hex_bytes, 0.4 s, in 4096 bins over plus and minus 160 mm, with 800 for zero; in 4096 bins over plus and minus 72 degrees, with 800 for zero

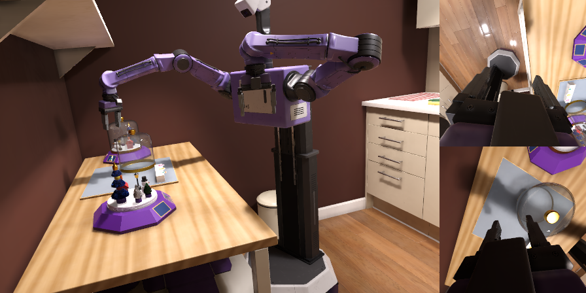R -531 213 1445, -16 98 12, 60 0 80, 56. L 115 156 1055, 0 100 0, -99 0 12, 94. Base. Camera 459, -3 24 97, 99 10 0

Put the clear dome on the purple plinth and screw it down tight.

7CA9227B287E7B351967B800800800800800800000800800800
